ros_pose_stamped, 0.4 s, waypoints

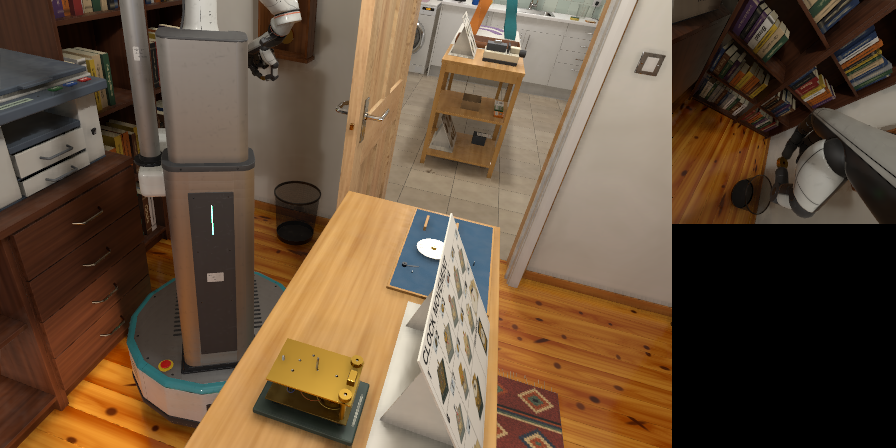R 452 -203 1029, 17 -20 -96, 75 66 -1, 6, tips 24 45 155, 25 83 157, 9 62 96, -14 59 86, -31 57 77. Base. Camera -1295 -7 1537, 80 -25 -54, -23 -97 10
pose: {position: {x: 0.4516, y: -0.2029, z: 1.0289}, orientation: {x: 0.406, y: 0.904, z: -0.057, w: 0.120}}
gripper: {position: 0.0061}
thumb: {thumb_x: 0.0242, thumb_y: 0.0450, thumb_z: 0.1551}
index: {index_x: 0.0254, index_y: 0.0830, index_z: 0.1567}
middle: {middle_x: 0.0087, middle_y: 0.0619, middle_z: 0.0955}
ring: {ring_x: -0.0140, ring_y: 0.0589, ring_z: 0.0856}
little: {little_x: -0.0306, little_y: 0.0573, little_z: 0.0772}
base: {forward: 0.0000, left: 0.0000, turn_left: 0.000}

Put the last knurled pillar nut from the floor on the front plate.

pose: {position: {x: 0.4520, y: -0.2028, z: 1.0521}, orientation: {x: 0.405, y: 0.904, z: -0.057, w: 0.119}}
gripper: {position: 0.0027}
thumb: {thumb_x: 0.0245, thumb_y: 0.0477, thumb_z: 0.1543}
index: {index_x: 0.0256, index_y: 0.0806, index_z: 0.1556}
middle: {middle_x: 0.0086, middle_y: 0.0621, middle_z: 0.0958}
ring: {ring_x: -0.0141, ring_y: 0.0589, ring_z: 0.0858}
little: {little_x: -0.0301, little_y: 0.0573, little_z: 0.0772}
base: {forward: -0.0001, left: -0.0001, turn_left: 0.000}
